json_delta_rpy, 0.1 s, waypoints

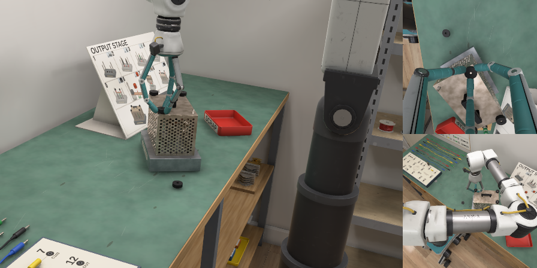R 445 -183 172, 0 0 -100, 88 -48 0, 18, tips 0 -15 198, 16 6 199, -12 8 198. Base. Camera 8 906 560, 27 -89 -36, -94 -32 9

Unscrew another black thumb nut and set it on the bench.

{"arm": {"position": {"x": 1.5, "y": -1.0, "z": 0.5}, "rotation": {"roll": -0.3, "pitch": -0.3, "yaw": 46.1}, "grip": 0.02, "thumb": {"thumb_x": 0.0, "thumb_y": 20.2, "thumb_z": -7.7}, "index": {"index_x": -31.1, "index_y": -13.1, "index_z": -14.0}, "middle": {"middle_x": 25.9, "middle_y": -12.2, "middle_z": -12.0}}, "base": {"forward": 0.0, "left": 0.3, "turn_left": 0.0}}
